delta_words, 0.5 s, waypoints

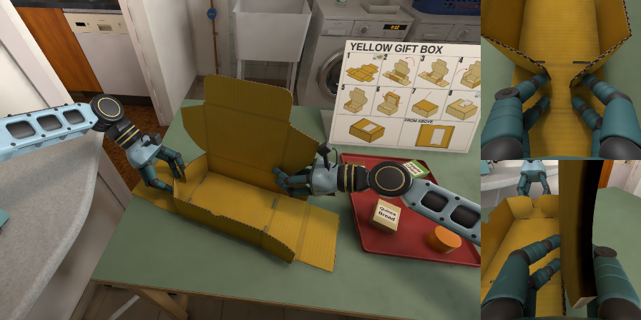R 95 419 340, -86 37 36, 40 3 92, 0, tips 19 -5 129, 19 7 130, -19 7 131, -19 -6 130. L -176 462 362, 60 77 -24, -37 0 -93, 44, tips 19 35 135, 19 -25 134, -19 -23 134, -19 23 134. Base. Head 2 47. Camera 493, 0 73 68, 100 0 0

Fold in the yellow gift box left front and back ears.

R down 9 away 4 tipnear 4 tipleft 1t500521487i500468478m500467476r500530478 L right 7 down 4 near 3 tipaway 2 tipleft 5 open 21t500508497i500483497m500481497r500519497 B500500500
